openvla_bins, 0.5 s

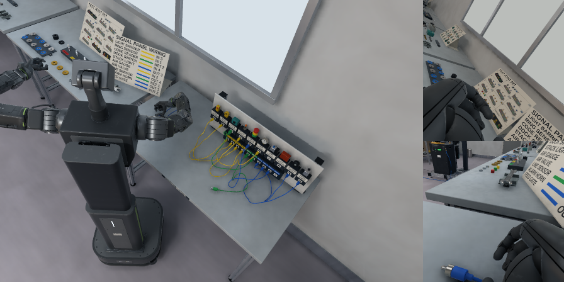R -351 -181 1796, -51 79 34, -72 -61 34, 14, tips 14 21 91, 14 58 91, 5 37 62, -8 33 56, -18 33 50. L -854 -402 1427, 75 -23 62, 58 70 -43, 14, tips 14 -21 91, 14 -58 91, 5 -37 62, -8 -33 56, -18 -33 50. Base. Camera 1390, 13 -60 -79

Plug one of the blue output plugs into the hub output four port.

112 144 120 135 114 120 43 128 128 128 128 128 128 128 128 128 128 128 128 128 128 128 128 128 128 128 128 128 45 128 128 128 128 128 128 128 128 128 128 128 128 128 128 128 128 128 128
